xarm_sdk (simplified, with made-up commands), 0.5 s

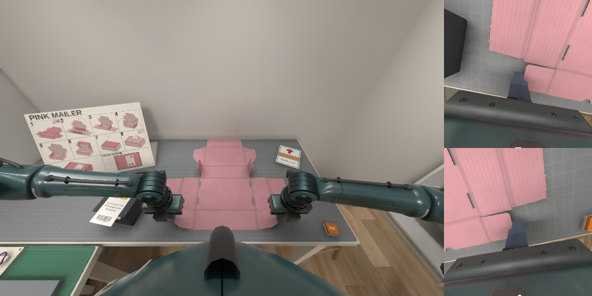R 342 -206 886, 11 -5 -99, 1 -100 5, 0. L 342 180 884, 11 4 -99, 0 -100 -4, 0. Base. Head 0 42. Camera 113 0 1407, 74 0 -67, 0 -100 0
right.set_servo_cartesian([342.3, -206.3, 885.8, 177.3, -6.5, 0.7])
right.set_gripper_position(0)
left.set_servo_cartesian([341.6, 179.8, 884.4, -177.9, -6.1, -0.4])
left.set_gripper_position(0)
base.move(0.0, 0.0, 0.0)
head.move(0.1, 42.1)

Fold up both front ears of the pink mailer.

right.set_servo_cartesian([343.2, -209.6, 865.7, 179.9, -6.5, 0.4])
left.set_servo_cartesian([342.2, 183.4, 864.5, -180.6, -6.1, -0.1])
base.move(-0.1, -0.1, 0.0)
head.move(0.0, 42.0)
